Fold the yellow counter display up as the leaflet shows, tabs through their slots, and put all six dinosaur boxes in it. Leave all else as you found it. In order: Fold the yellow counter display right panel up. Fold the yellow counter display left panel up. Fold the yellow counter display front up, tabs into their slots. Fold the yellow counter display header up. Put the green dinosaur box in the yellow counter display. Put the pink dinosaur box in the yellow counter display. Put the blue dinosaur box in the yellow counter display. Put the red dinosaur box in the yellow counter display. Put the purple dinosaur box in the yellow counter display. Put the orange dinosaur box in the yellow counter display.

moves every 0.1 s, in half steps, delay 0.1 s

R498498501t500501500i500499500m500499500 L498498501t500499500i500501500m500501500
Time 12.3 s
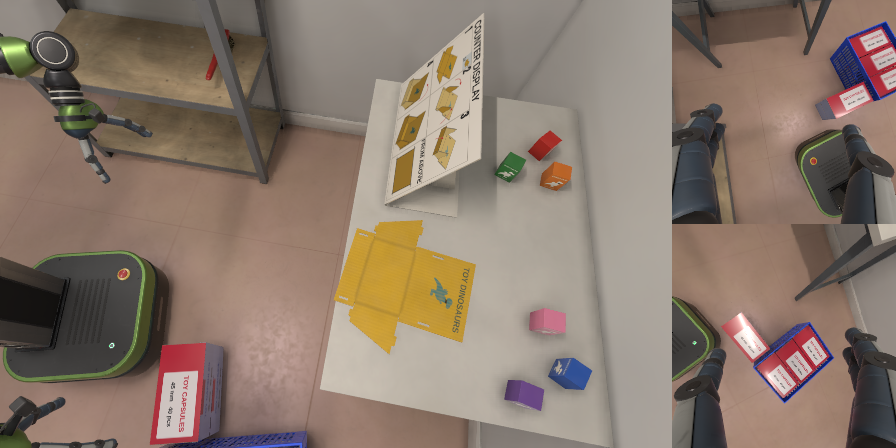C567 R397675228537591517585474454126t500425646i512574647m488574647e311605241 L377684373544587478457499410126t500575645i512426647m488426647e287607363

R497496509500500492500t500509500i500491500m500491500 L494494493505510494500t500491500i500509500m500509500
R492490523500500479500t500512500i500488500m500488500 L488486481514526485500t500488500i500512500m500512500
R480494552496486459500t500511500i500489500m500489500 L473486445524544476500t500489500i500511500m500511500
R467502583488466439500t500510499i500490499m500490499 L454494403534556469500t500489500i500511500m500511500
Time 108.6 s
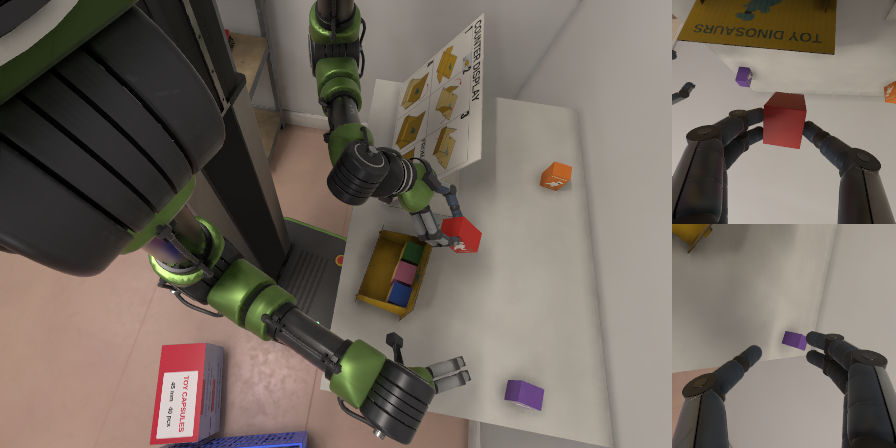C567 R555671251574564520562424517048t500467646i512532646m488532647e453631289 L558648313567563461549502587037t500527645i512473646m488473646e503631403

L430516490582578515500
L432526489580582522500
L436534490573584528500
L439542491569586534500
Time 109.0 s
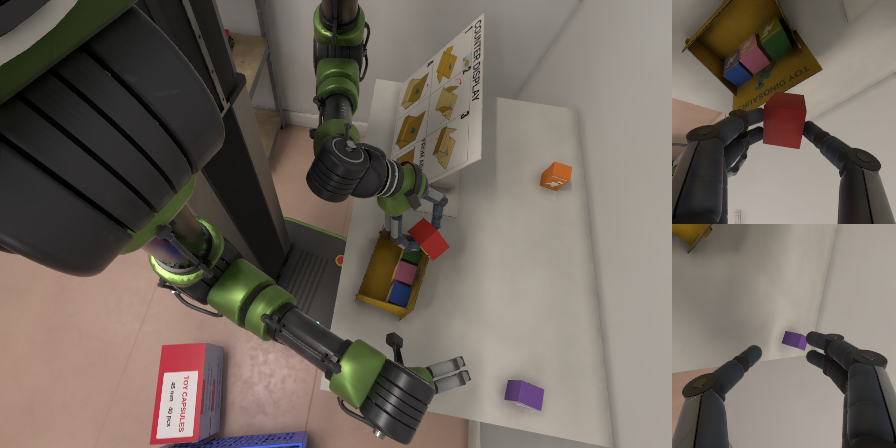C567 R555671251574564520562424517048t500467646i512532646m488532647e453631289 L545651311545585472583472548037t500527645i512473646m488473646e505631401

L443568490559588537500
L447594491551588537500
L463598494535574531500
L481584499520556523500
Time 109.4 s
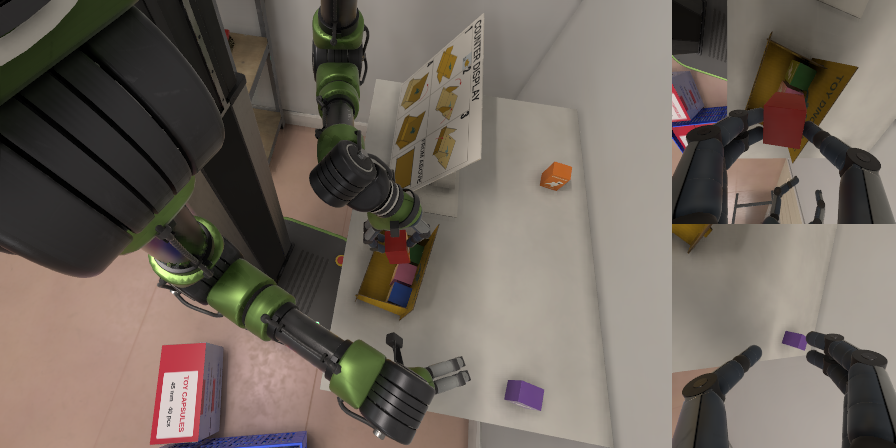C567 R555671251574564520562424517048t500467646i512532646m488532647e453631289 L534663309516598491598483490037t500527645i512473646m488473646e505632399

L494552502508532512500
hold
hold
hold
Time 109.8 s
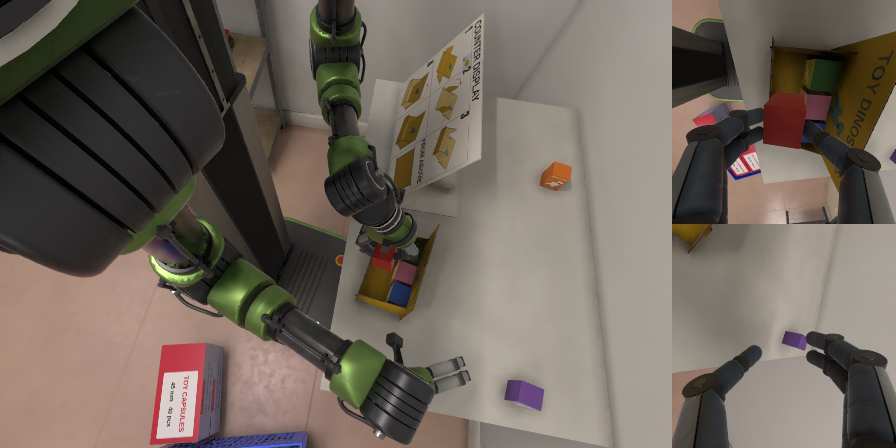C567 R555671251574564520562424517048t500467646i512532646m488532647e453631289 L532674309505600498593495465037t500527645i512473646m488473646e503631401

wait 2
L498500501500500500500
L498508501
L500520500499502502500
L500536500
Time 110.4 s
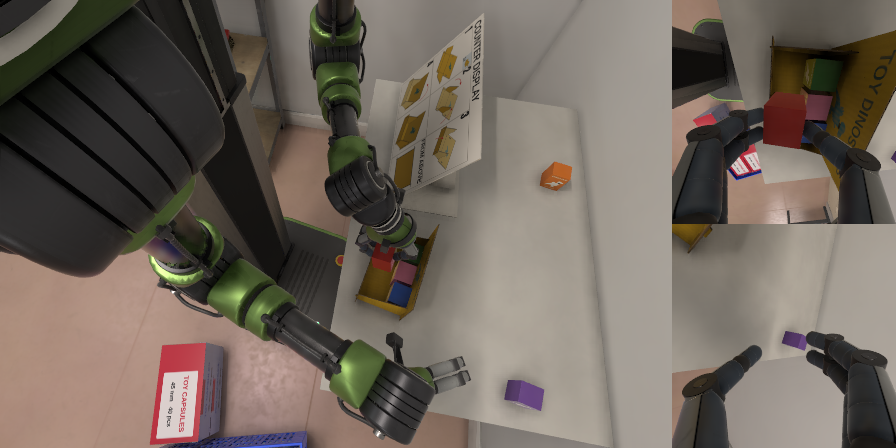C567 R555671251574564520562424517048t500467646i512532646m488532647e453631289 L532674309504600498593495465037t500527645i512473646m488473646e503631401

L500550500
L498560501
L497562503
L497558503
